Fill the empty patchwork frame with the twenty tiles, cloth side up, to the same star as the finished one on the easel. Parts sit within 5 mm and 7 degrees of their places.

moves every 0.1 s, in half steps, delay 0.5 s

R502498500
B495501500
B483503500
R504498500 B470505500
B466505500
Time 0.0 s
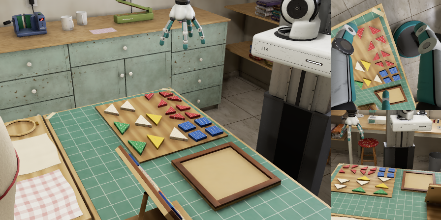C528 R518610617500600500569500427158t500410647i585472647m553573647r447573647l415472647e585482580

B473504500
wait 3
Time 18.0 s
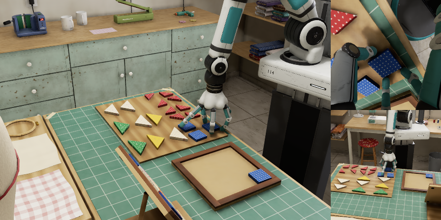C528 R546675550500600500549500413067t500458647i612463629m524534647r476533647l387463629e577516558

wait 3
Rt500505500m498496500r502497500
Rt500506500m497495500r503496500
Rt500506500m497495500r503496500
Rt500506500m496495500r503495500
Rt500506500m496495500r503495500
Rt500502499m499498499r501499499
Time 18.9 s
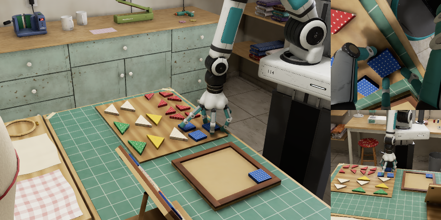C528 R546675550500600500549500413065t500459647i612463629m524533647r476533647l387463629e577516558

Rt500505497i498501502m498496498r502497498l503501502
Ri496501503l505501504
R500490502t500505498i496502504l506502505
R500476502i496502504m499497499
R496458490500506500500i496501503l505502504
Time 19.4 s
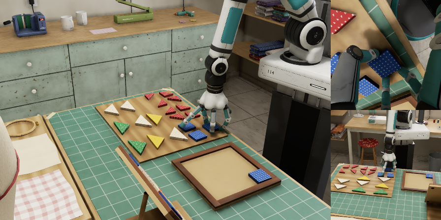C528 R546675550500600500549500413055t500465648i612463629m520529647r479529647l387464629e577516558

R490440470500516500500i494502505r501497500l505502504
R480440442500532502500
R469458418500552500500
R461480402498568500500
R457494396498576500500
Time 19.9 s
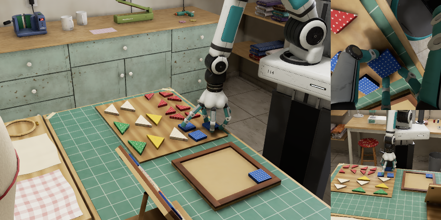C528 R546672550500600500549500413054t500465647i608465633m520529647r480529646l393465634e581513558

R457498396498578500500
R459500396498578500500
R459500398498578500500
R459500398498578500500
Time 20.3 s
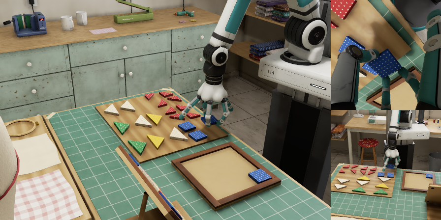C528 R541662536500600501521501402054t500465647i603467637m520529647r479529647l397467637e587511553

R461508402498576500500
R463522410500574500500
R471530432500562500500
R484528458498544502500
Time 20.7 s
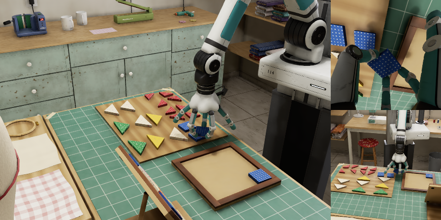C528 R531662513500600501465500406054t500465647i603467638m520529647r479529647l398467638e582517542

R492516482498524502500
R498506496498510500500
R500500502498502500500t500504499i499500500m500496499r500496499l501500501
hold
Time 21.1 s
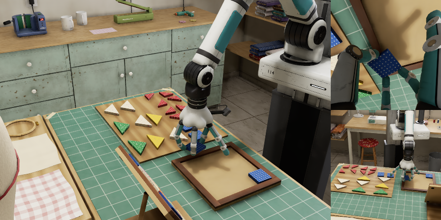C528 R524664494500600501425501434054t500465647i603467638m520529647r479529647l398467638e577524534

hold
hold
R504508504494500510500
R506516506490502520500t500504499i501500500m500497499r500498499l499500499
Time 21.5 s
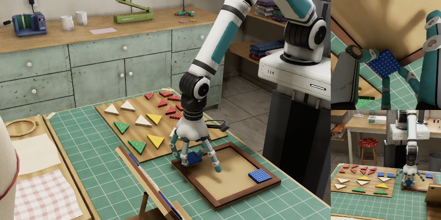C528 R522668488500600501412500452054t500465647i603467638m520529647r479529647l398467638e575529529

R506518506492502516500t500503499i502499499l498499498
R502516502i503499498m500498499l497499497
R496512502i503499498l496499497
R494504504i503499497m500499500r500499500l496499497
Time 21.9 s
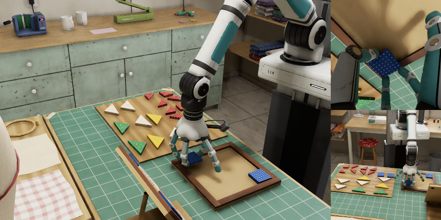C528 R521669488499600500412499452054t500465647i602467638m521528647r479528647l398467639e575528530

Ri503499498
R500500504i502499498l498499498
Rl498499498
Ri502499498
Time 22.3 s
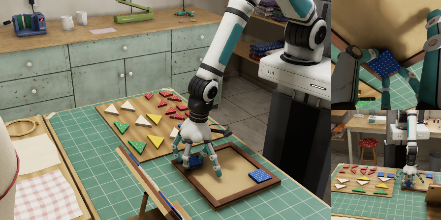C528 R522672488490599495412489453055t500464647i603466637m521528647r479529646l397467637e576528529

hold
Rl499500499
Rt500502500i503499498l499500500
R500498502t500501500i500500501m500499500r500499500l500500501
